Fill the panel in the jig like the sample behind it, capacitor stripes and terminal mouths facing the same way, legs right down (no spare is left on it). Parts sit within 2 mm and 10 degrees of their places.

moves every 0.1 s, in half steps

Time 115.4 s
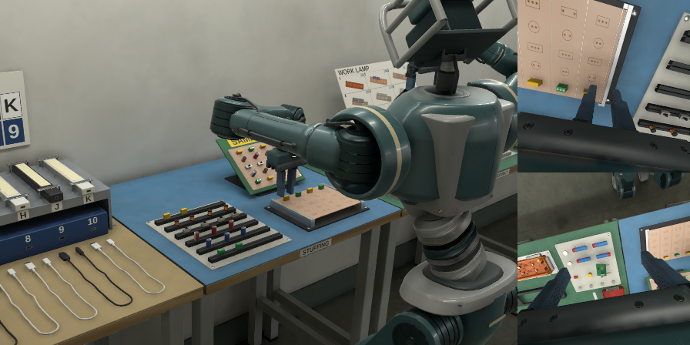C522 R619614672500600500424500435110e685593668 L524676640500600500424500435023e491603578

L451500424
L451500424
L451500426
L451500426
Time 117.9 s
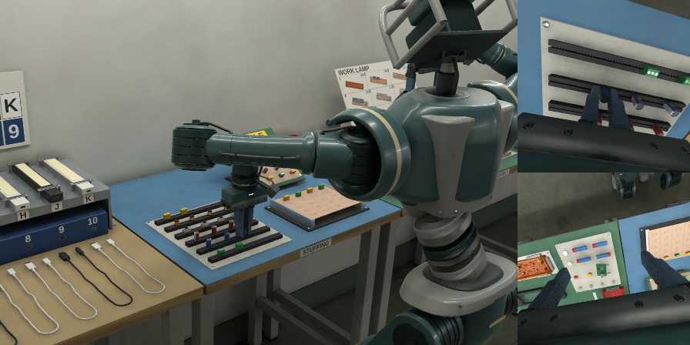C522 R619614672500600500424500435110e685593668 L499686601501600500424501435014e475605534

hold
L500500500500500500497
hold
hold
L500490500
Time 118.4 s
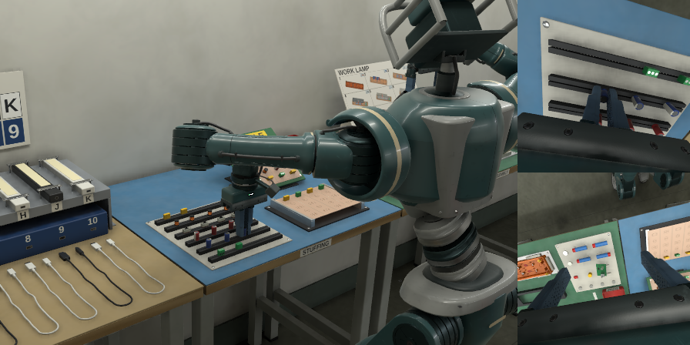C522 R619614672500600500424500435110e685593668 L499686601501600500424501435011e475605534

L501478502
L504462505
L510454509
L526462527
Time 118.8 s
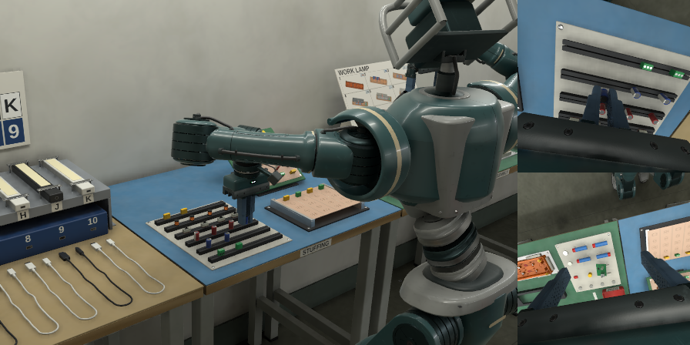C522 R619614672500600500424500435110e685593668 L500677603501600501424501435011e475602534

L542476547
L553488562
L559494568e515494588
L564500569e522492590
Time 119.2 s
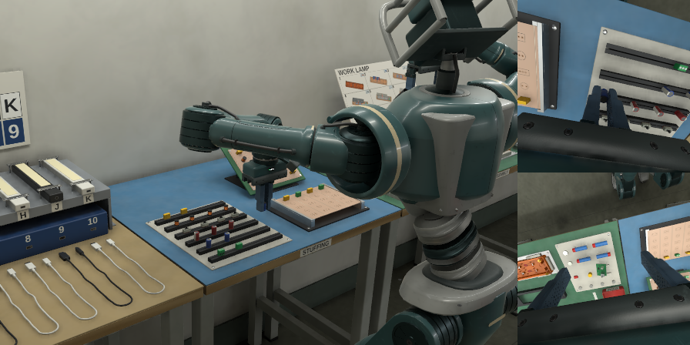C522 R619614672500600500424500435110e685593668 L512674617501600500424501435011e478601550

L562502570e531500591
L562500570
L562496570
L562500570
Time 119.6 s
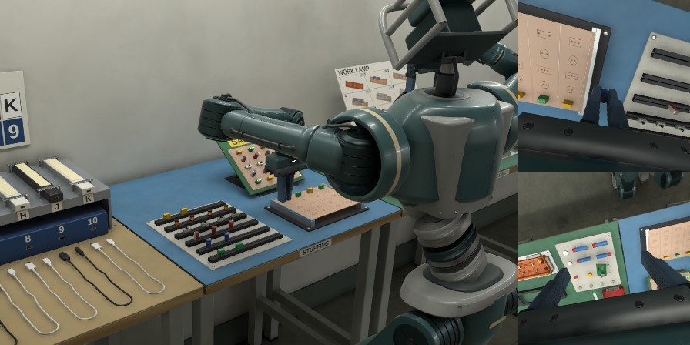C522 R619614672500600500424500435110e685594668 L526675632501600500424500435011e485601569

L562500570
L562500570
L562500570
L562500570
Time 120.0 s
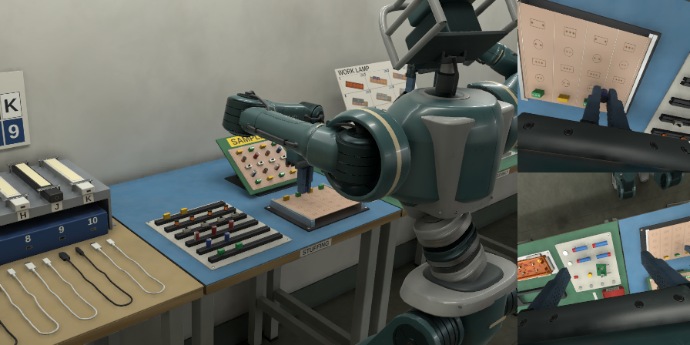C522 R619614672500600500424500435110e685594668 L540675648501600500424500435011e497603586

L562500570
L562504570
L561506566
L548514553
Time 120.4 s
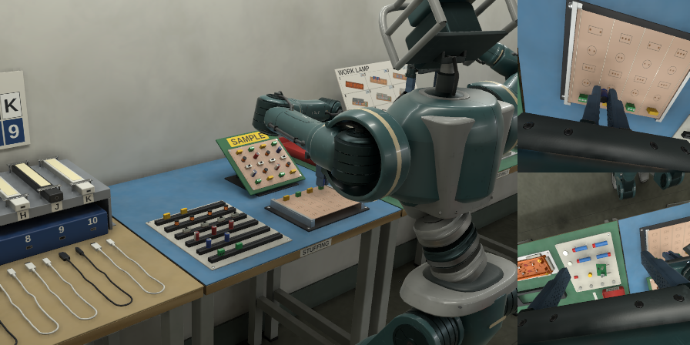C522 R619614672500600500424500435110e685594668 L554676663501600500424500435011e514606599

L535520539
L519524523
L508522510
L501514504500500500500
